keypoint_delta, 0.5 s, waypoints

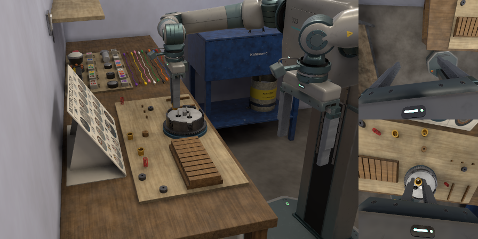R -27 610 1306, -1 100 0, -24 0 97, 26. L 276 472 766, 0 100 0, -41 0 91, 128. Base. Camera 1552, -1 46 89, 100 2 0

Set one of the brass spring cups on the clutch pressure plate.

R510508521496500526508500477 L500500500499501500499500500 B500500500
